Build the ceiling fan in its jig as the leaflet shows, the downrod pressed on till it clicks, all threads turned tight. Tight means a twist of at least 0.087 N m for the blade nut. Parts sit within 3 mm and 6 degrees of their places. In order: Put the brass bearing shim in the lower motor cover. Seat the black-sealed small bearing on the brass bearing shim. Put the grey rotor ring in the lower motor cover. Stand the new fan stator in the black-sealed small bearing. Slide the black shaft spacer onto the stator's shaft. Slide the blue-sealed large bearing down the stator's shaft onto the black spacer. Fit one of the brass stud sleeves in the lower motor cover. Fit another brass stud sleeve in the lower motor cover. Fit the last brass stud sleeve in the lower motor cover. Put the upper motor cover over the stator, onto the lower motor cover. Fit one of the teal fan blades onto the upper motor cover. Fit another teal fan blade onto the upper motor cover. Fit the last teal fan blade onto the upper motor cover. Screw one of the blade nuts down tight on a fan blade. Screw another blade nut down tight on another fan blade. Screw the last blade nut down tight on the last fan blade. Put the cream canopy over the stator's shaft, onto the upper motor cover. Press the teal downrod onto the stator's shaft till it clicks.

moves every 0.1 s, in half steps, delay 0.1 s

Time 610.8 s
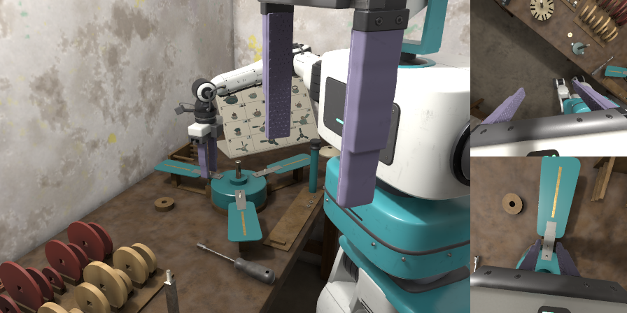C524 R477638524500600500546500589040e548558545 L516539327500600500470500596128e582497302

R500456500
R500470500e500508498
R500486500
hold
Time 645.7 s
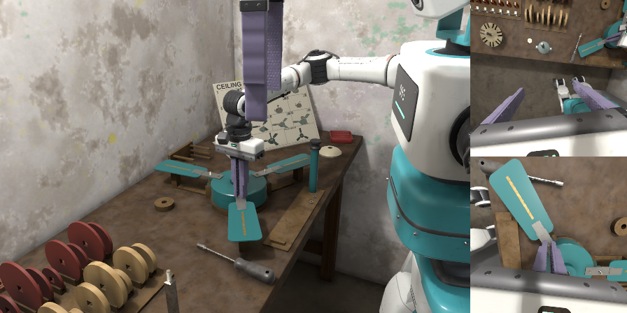C524 R501640487500600500419500559009e560561533 L510539374500600500522500598128e555496319

hold
R500500500500496500500
R500500500500458500500
R498502498500412500500
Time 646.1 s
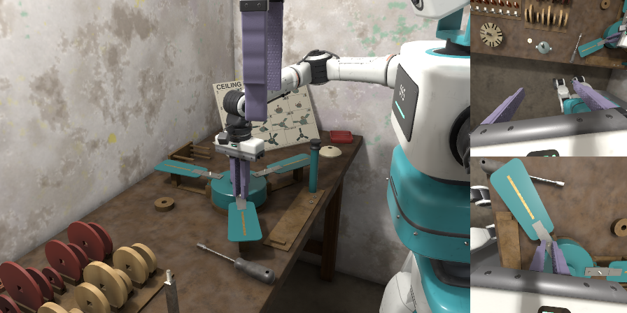C524 R501640487500600500412500547016e560561533 L510539374500600500522500597128e555496319

R498502498500390500500
R500500500500386500500
R500500500500386500500
R500500500500384500500
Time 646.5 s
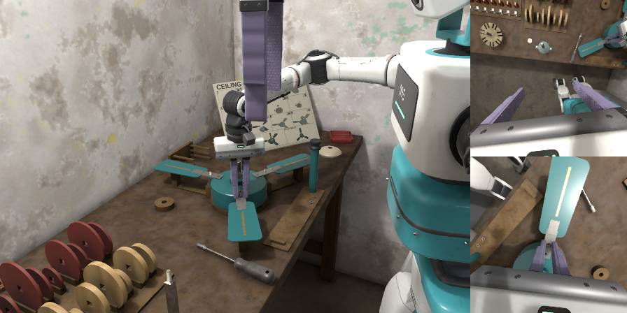C524 R501640487500600500407500464016e560561532 L510539374500600500522500597128e555496319

R500500500500384500500e498490500
R500500500500384500500
R500500500500384500500
R500500500500384500500
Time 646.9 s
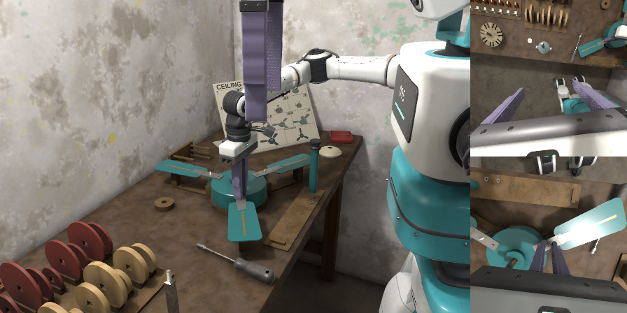C524 R501640487500600500470500405016e560560532 L510539374500600500522500598128e555497319

R500500500500386500500
R500500500500386500500
R500500500500384500500
R500500500500384500500e500494500
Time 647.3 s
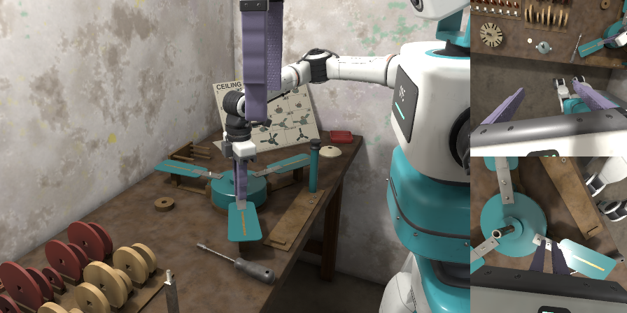C524 R501640487500600500555500416016e560560532 L510539374500600500522500597128e555497319

R500500500500384500500
R500500500500384500500
R500500500500384500500
R500500500500384500500
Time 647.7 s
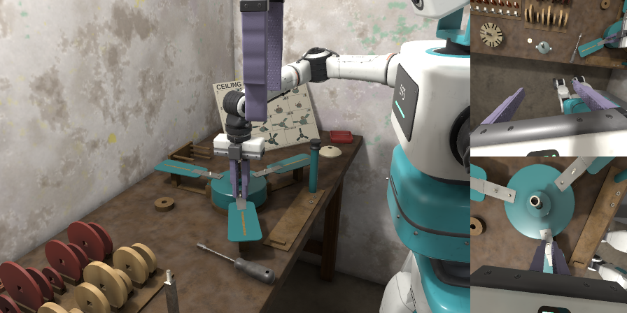C524 R501640487500600500600500490016e560559532 L510539374500600500522500597128e555496319

R500500500500386500500
R500500500500386500500e500494500
R500500500500384500500
R500500500500384500500
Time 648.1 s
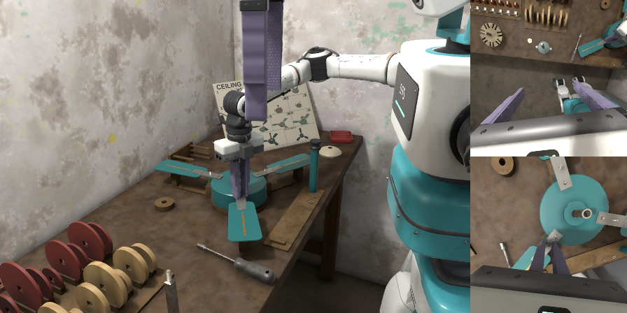C524 R501640487500600500570500571016e560558532 L510539374500600500522500597128e555496319

R500502500500394500500
R500500500502408500484
R500500500502442500500
R500498500500478500500
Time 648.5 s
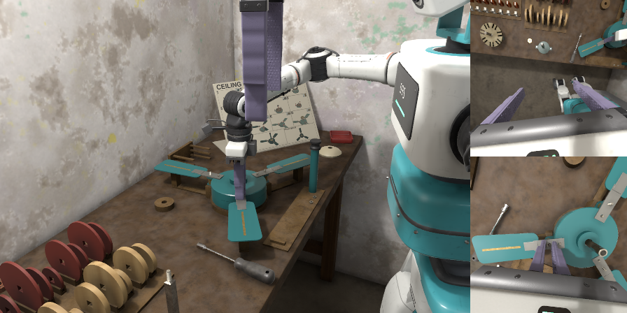C524 R501640487500600500512500599016e560558532 L510539374500600500522500598128e555496319

hold
hold
hold
R500500500500504500500
R500500500500540500500
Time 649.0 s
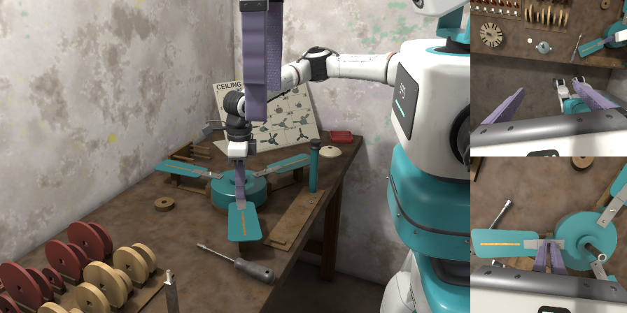C524 R501640487500600500510500599009e560558532 L510539374500600500522500597128e555496319

R500500500500586500500e498494500
R500500500500610500500
R500500500500614500500
R500500500500616500500
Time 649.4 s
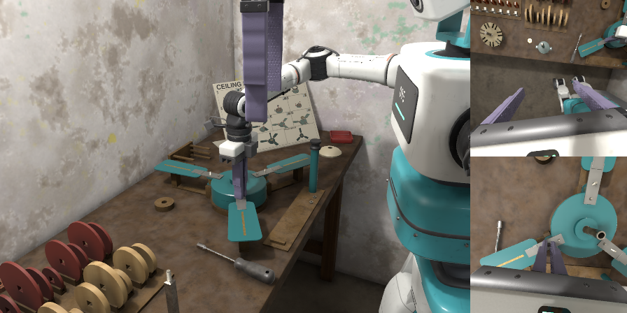C524 R501640487500600500569500572009e559558532 L510539374500600500522500598128e555497319

R500500500498616500500
R500500500498616500500
R500500500500616500500
R500500500500614500500
